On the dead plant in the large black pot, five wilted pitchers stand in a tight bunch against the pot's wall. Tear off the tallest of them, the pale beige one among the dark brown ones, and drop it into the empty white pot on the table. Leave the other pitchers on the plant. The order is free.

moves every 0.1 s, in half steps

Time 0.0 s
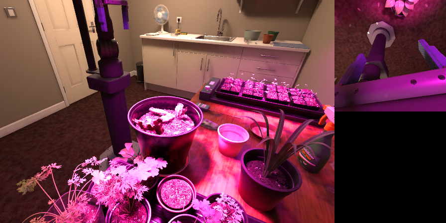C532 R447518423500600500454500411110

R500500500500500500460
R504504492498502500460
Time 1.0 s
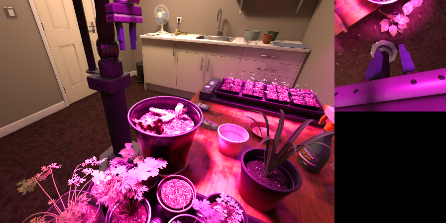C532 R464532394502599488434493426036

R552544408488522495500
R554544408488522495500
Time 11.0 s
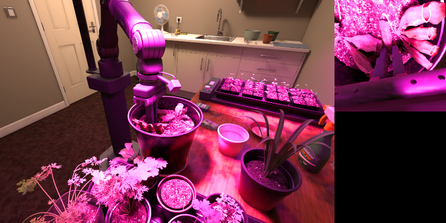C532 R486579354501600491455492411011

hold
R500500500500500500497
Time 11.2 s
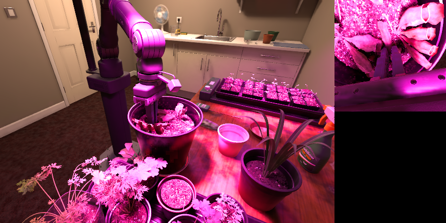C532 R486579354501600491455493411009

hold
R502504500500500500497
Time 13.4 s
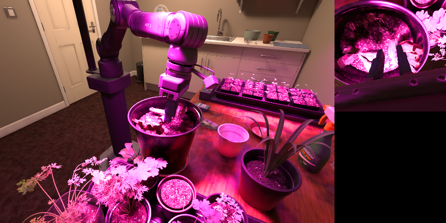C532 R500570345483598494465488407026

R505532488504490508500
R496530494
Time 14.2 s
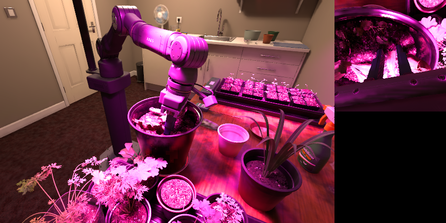C532 R499580344481598495468489406026

R504502508
R503500512500500496500
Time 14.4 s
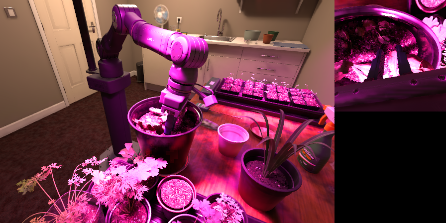C532 R499580345481598495468489406026

R499500512502500492500
R496502508502500490500
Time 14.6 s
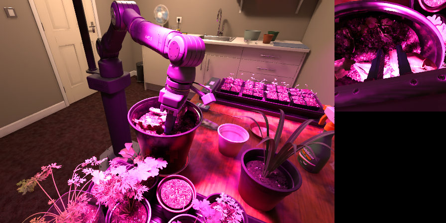C532 R499580346485599496467491406026

R494502506503500488500
R492502504503498488500
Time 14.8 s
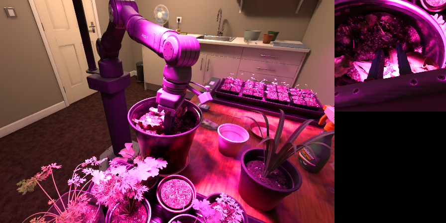C532 R498580346489599496467493406026

R494502502500498490500
R496500500500500494500
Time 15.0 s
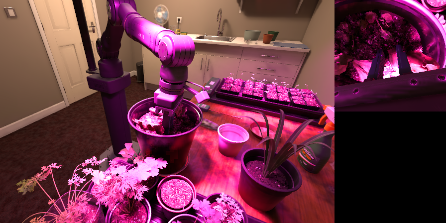C532 R498581347492600496467494406026

hold
hold
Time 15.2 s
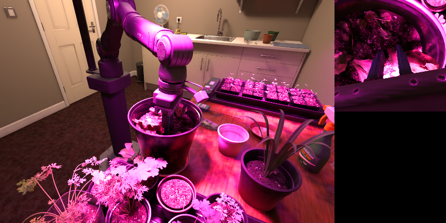C532 R497581346493600497467494406026

R500500500500500500496
hold
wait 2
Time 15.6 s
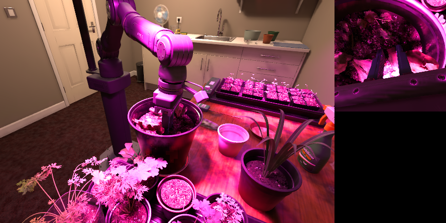C532 R497581346493600497467494406022

R500500502500500500496
hold
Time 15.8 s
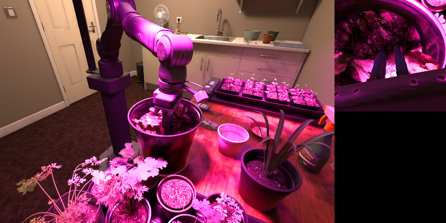C532 R497581347493600497467494406019

R500500500500500500496
hold
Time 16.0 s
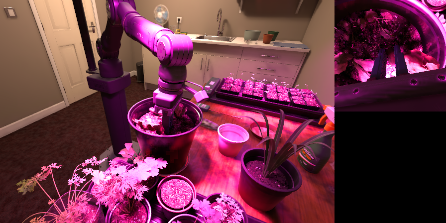C532 R497581347493600497467494406018

hold
hold
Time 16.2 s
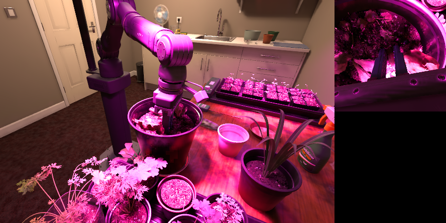C532 R497581347493600497467494406017

R502490502500500500496
R502478504
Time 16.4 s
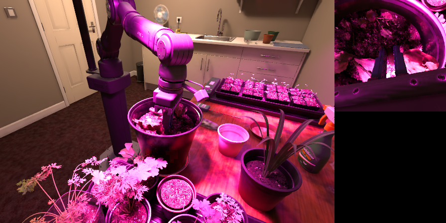C532 R498579347493600497467494406016

R504464506
R504456506500500500496
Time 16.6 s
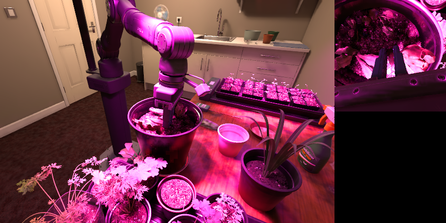C532 R498576347493600497467494406015

R502454504
R500458502
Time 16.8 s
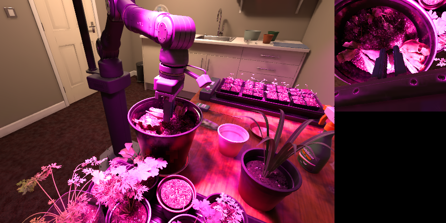C532 R498571348493600496467494406015

R500468502500500500496
R502474500
